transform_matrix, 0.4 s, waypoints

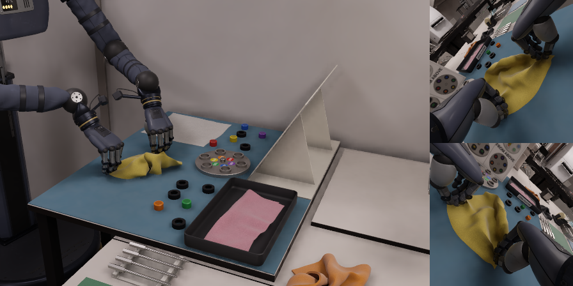R 552 -54 14, 2 0 -100, 99 12 2, 0, tips 14 28 124, 20 43 123, 4 44 124, -13 47 121, -28 49 109. L 576 105 14, 2 -1 -100, -84 54 -2, 0, tips 15 -35 123, 20 -47 124, 4 -44 124, -12 -47 122, -28 -49 110. Base. Camera 1492 -939 670, -50 76 -41, 83 56 2
right matrix: -0.116 0.993 0.023 0.552 0.993 0.116 0.001 -0.054 -0.002 0.023 -1.000 0.014; gripper: 0.000; thumb: 0.014 0.028 0.124; index: 0.020 0.043 0.123; middle: 0.004 0.044 0.124; ring: -0.013 0.047 0.121; little: -0.028 0.049 0.109
left matrix: -0.537 -0.844 0.015 0.576 -0.844 0.537 -0.007 0.105 -0.003 -0.016 -1.000 0.014; gripper: 0.000; thumb: 0.015 -0.035 0.123; index: 0.020 -0.047 0.124; middle: 0.004 -0.044 0.124; ring: -0.012 -0.047 0.122; little: -0.028 -0.049 0.110
base: 0.000 0.000 0.000

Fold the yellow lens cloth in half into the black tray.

right matrix: -0.116 0.993 0.024 0.554 0.993 0.116 0.001 -0.055 -0.002 0.024 -1.000 0.013; thumb: 0.016 0.036 0.122; index: 0.020 0.042 0.122; little: -0.028 0.050 0.109
left matrix: -0.536 -0.844 0.014 0.578 -0.844 0.536 -0.007 0.104 -0.001 -0.016 -1.000 0.012; thumb: 0.016 -0.043 0.122; index: 0.021 -0.043 0.123; ring: -0.012 -0.048 0.122; little: -0.028 -0.050 0.110
